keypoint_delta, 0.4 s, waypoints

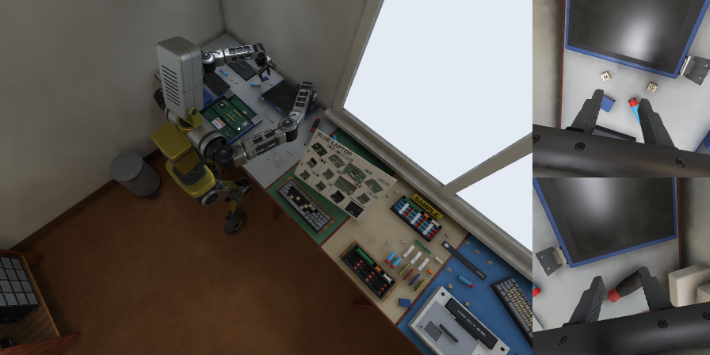R 208 1163 941, 14 98 13, 74 -19 65, 48. L -33 1162 1210, 14 98 13, -73 19 -65, 48. Base. Camera 1268, -2 91 41, 100 2 0

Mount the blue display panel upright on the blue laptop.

R506524500500500499499501500 L506524496501501501501500501 B500500500
